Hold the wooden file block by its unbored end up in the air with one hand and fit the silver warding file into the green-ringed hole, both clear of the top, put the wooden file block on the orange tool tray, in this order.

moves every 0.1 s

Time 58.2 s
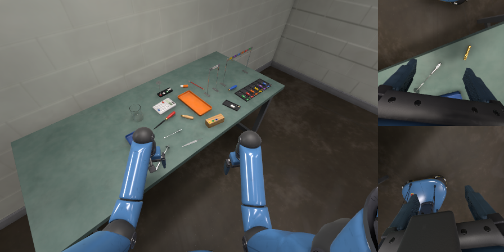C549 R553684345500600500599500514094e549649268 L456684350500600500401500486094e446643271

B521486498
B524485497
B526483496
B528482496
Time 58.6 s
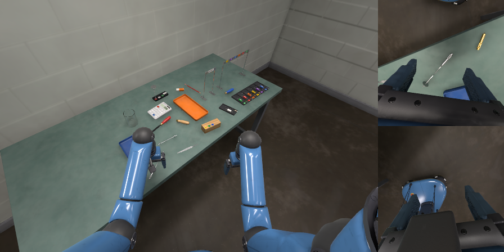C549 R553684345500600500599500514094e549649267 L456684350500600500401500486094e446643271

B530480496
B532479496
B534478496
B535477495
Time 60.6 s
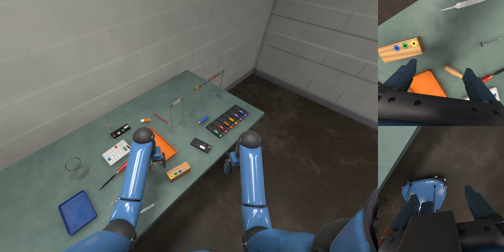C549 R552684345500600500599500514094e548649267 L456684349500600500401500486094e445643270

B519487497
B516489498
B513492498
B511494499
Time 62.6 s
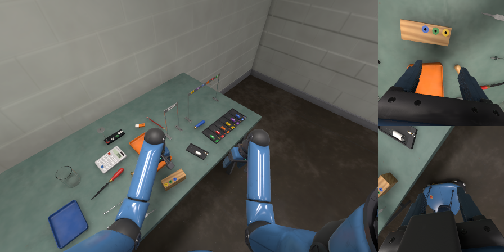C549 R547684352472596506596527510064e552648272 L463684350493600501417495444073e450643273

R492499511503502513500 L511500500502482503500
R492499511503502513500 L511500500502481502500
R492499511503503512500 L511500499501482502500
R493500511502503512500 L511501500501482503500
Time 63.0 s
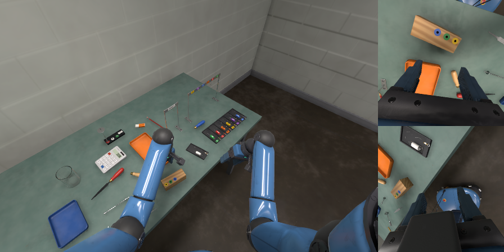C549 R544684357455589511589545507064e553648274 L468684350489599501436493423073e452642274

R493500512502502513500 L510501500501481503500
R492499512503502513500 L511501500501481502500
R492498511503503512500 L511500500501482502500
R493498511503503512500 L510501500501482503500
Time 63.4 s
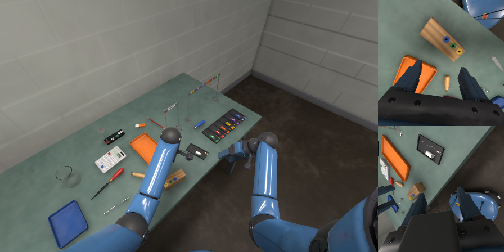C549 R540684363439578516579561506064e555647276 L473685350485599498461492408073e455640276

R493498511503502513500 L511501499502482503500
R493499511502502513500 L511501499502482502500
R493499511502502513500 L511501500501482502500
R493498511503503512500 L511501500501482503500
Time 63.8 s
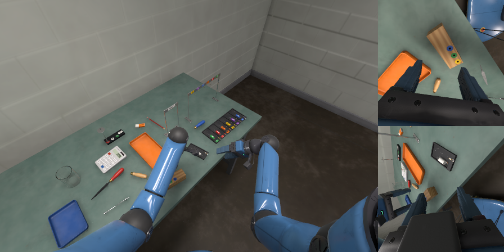C549 R537683368426564521566575507064e557646279 L478686350482598496488493401073e458639278

R493498511503503512500 L511501500501481503500
R493498511502502512500 L511501500501481502500
R494498512502502513500 L511502499501482502500
R494498511503503513500 L511502499502482503500
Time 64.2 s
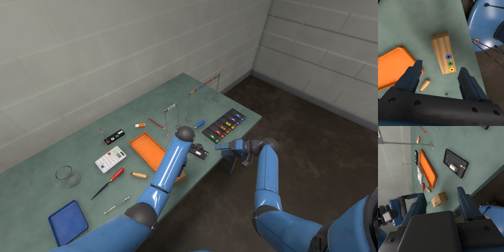C549 R534683373416547526551586507064e559645282 L482687350479597492517495402073e462636281

R494497511503503512500 L511502499501482503500
R494497511502502512500 L512502499501482502500
R494498511502502513500 L511503500502481502500
R495498511503503512500 L511505500501482502500
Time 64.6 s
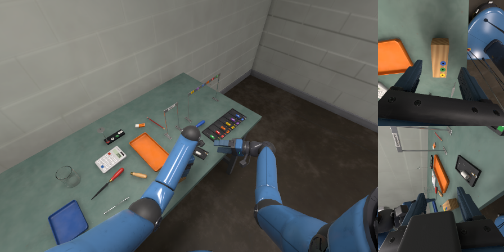C549 R532682378409529530534594509064e560643286 L487688349478597488545499411073e465634284

R496498508502502509500 L509505500501486502500
R497498506501501506500 L506505499501491501500
R498499503501501503500 L503503499501495500500
hold
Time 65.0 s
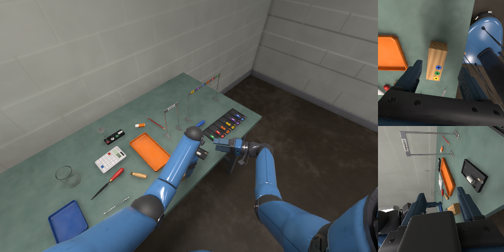C549 R530681380408522532526596510064e561641289 L490690349479597486555500417073e467632286

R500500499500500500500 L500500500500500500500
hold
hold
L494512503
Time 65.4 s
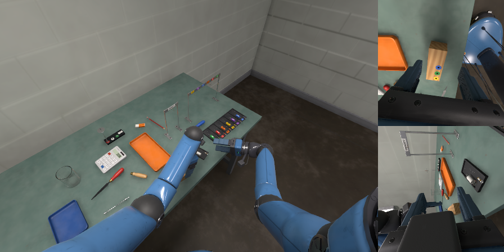C549 R531681380408522532526596510064e561641290 L490691350479597486555500417073e467632286

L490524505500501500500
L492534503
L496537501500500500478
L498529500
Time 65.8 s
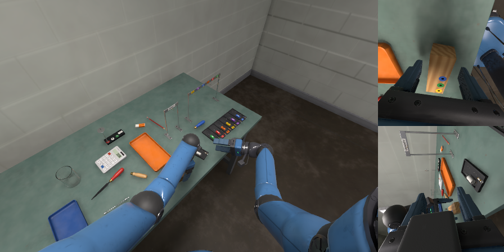C549 R531681380408522532526596510064e561641289 L487705351478596485555500416073e467630289

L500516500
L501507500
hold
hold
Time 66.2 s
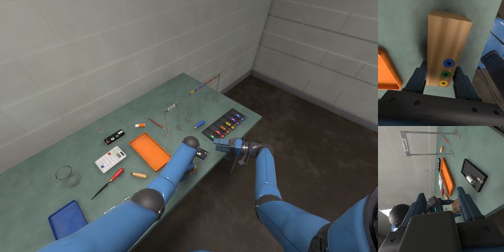C549 R531681380408522532526596510064e561641290 L487708351478597486555500416051e467629290

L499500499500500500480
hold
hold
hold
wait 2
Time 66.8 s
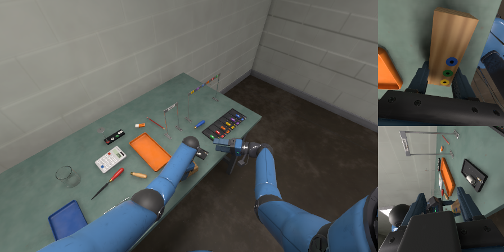C549 R531681380408522532526596510064e561641290 L487708351478597486555500416045e467629290

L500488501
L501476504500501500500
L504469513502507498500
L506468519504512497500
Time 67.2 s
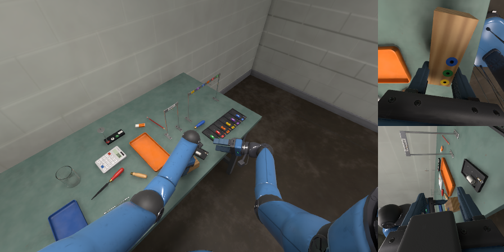C549 R531681380408522532526596510064e561641289 L488698355479597489549501413045e467630289

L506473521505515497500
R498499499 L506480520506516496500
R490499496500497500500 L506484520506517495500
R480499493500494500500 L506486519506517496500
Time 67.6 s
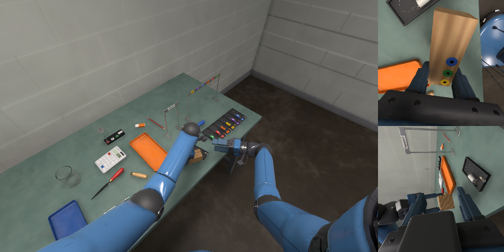C549 R527681379407522529526596511064e560641289 L490690364484599502526506404045e466629290

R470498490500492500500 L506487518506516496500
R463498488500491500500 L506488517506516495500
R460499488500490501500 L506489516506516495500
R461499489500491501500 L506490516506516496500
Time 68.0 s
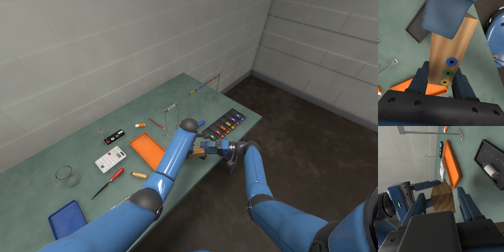C549 R511681374404521516523596515064e556642290 L493685371493599514502514401045e466629290

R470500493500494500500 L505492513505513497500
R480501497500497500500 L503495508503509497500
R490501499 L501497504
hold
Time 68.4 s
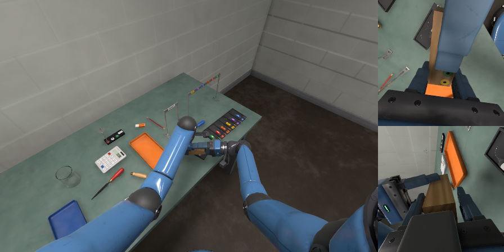C549 R504681373403521512523596515064e553641291 L494683375497598518491518402045e465629290

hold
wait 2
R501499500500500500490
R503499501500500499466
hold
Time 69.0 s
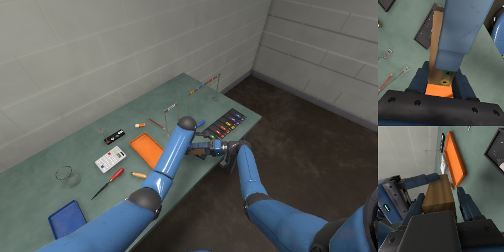C549 R504681373403522512523596515060e553641291 L494683375497598518492518402045e465629290

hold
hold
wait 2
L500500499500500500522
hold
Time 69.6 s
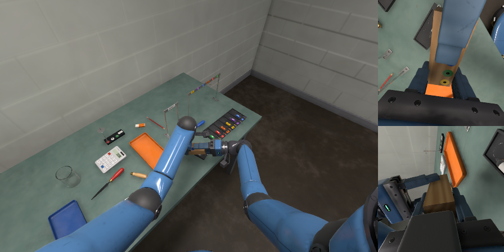C549 R505681373403522512524596515046e553641291 L494683374497598518492518402045e465629290

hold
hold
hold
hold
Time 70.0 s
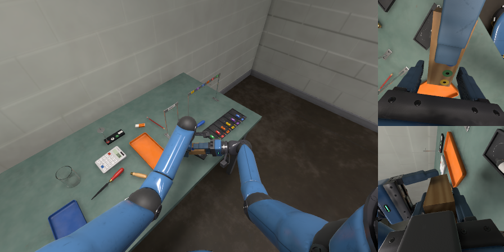C549 R505681373403522512524596515046e553641291 L494683374497598518492518402067e465629290

L500496499
L501490498
L501481496
L501473495
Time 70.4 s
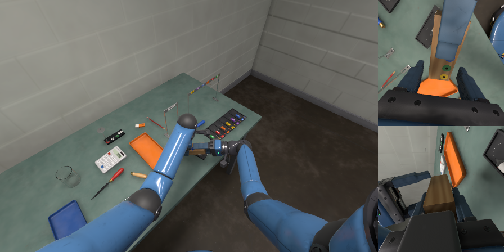C549 R505681373403522512524596515046e553641291 L495677373497598518492518402067e465630290

R500498500503501500500 L498475491
R500497502506502498500 L493486487499498500500
R500496504509504496500 L487496481498495500500
R500495506513506495500 L482501475498493499500
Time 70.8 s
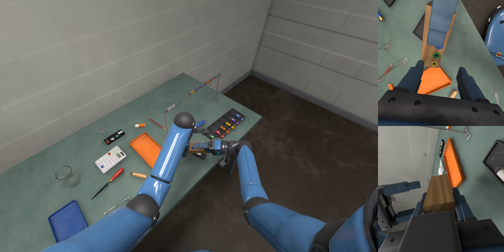C549 R505680375405524519529593524046e552643288 L491672367497599517496517401067e463632286

R500494506516506495500 L480505470498492499469
R500493506516507495500 L479507469498492499500
R500493506516507494500 L479507470498492499500
R501493507516507494500 L479508470498492499500
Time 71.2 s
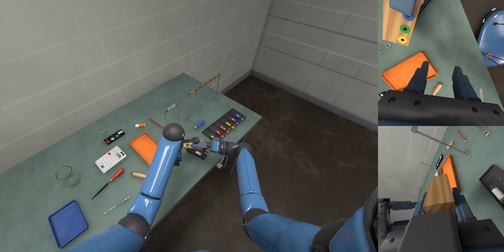C549 R505677378410526535540581543046e551646280 L481675353497599514509514401041e457640276

R501492507516507495500 L480509470497492499500
R500493507516507495500 L480509471497493499500
R500493507516507494500 L479509471498493499500
R501492507516507494500 L479509470498492499500
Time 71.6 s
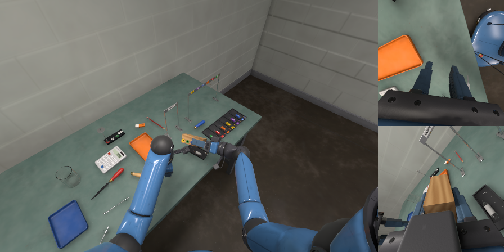C549 R505674381417524550552565556046e550648273 L472679340498599510520511403036e451646264

R501492506516507494500 L480510470497492500500
R501492506516507495500 L480510471498492500500
R501492506515507495500 L480511471498492499500
R501492506515507494500 L479511471497492499500
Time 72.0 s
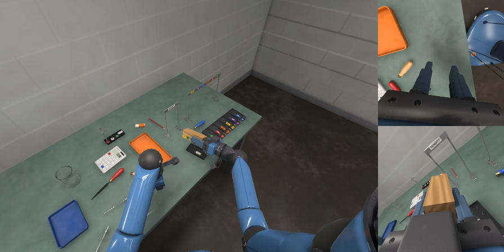C549 R505671384425517564563545563046e549649268 L463684328498600507533507406036e446649252

R501492506516507494500 L479511471497493499500
R501491506516507494500 L480512471498493499500
R501491506516507494500 L481513472498492499500
R501491505516506495500 L481514472498492499500
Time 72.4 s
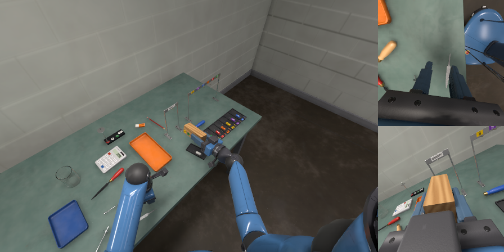C549 R506667387433507574573523564046e548650265 L454689315499600503544503410036e442651239

R501492505516506495500 L481515472498493500500
R501492506516507494500 L481517473498493500500
R501492505514506495500 L485517479498494499500
R501493503510505496500 L490515486499496500500
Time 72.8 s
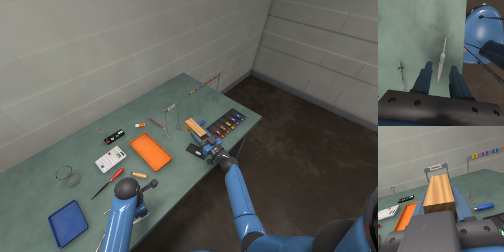C549 R506664390440495580580504560046e548650265 L447696305500600500552500415036e441650227

R500496502506503498500 L495511493
R500498501503501499500
L500500500500500500500
hold
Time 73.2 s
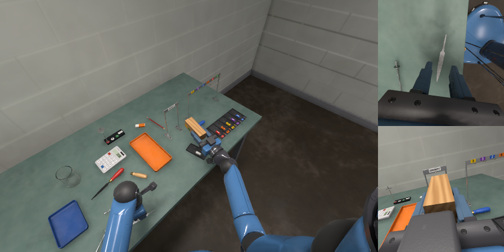C549 R506664390442493581581500558046e547650264 L446698304500600500553500415036e441650224

hold
hold
hold
R500498499
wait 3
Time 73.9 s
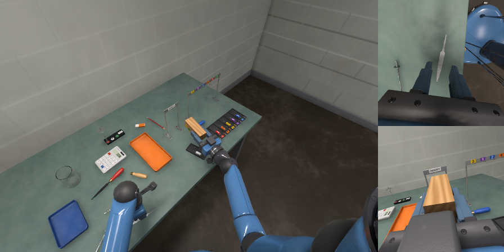C549 R506663390442493581581500558046e547650264 L446698304500600500553500415036e441650225

L491506493500500500488
L482513488
L484523488
L490531492
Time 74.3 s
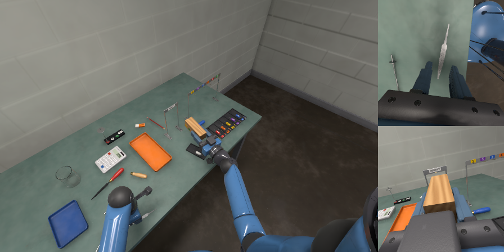C549 R506663390442493581581500558046e547650264 L441704300500600500553500415033e442650220

L495528496500500500500
L498519499
L500511500
L500506500
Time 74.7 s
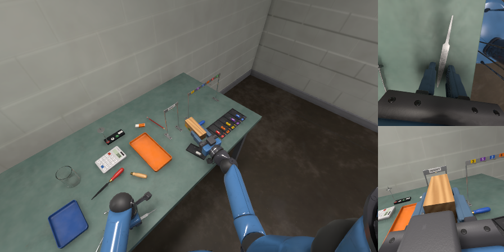C549 R506663390442493581581500558046e547650264 L439714299500600500553500415024e443649220

L500503499
hold
L500503499500500500477
hold
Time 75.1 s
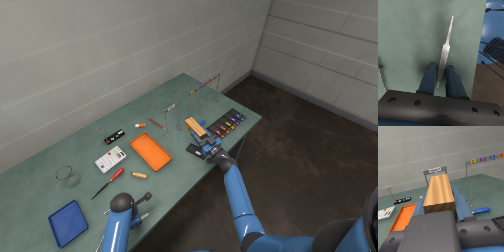C549 R506663390442493581581500558046e547650265 L439714300500600500553500415023e442649220

hold
hold
hold
hold
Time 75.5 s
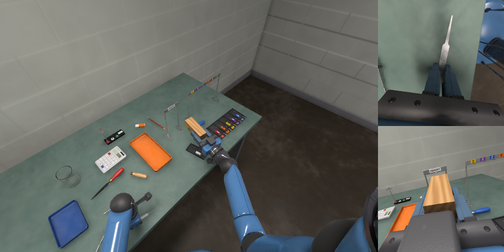C549 R506663390442493581581500558046e547650265 L439714300500600500553500415011e442649220

hold
hold
L500491502
L502478506
L506468518
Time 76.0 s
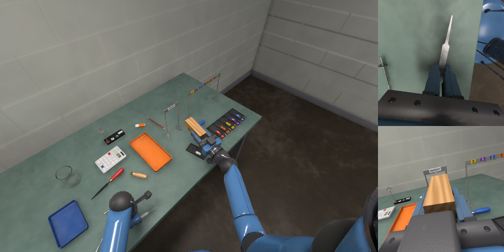C549 R506663390442493581581500558046e548650264 L440709300500600500553500415011e442650220

L511464529499499500500
L514465536
L515469539500499500500
L516473541500498499500
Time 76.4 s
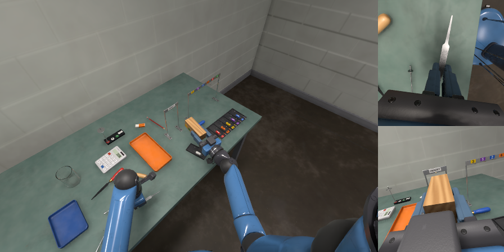C549 R506663390442493581581500558046e547650264 L445694315500600500554500416011e442651237

L516474541
L516475542501499500500
L517476543502499500500
L518477544503498499500
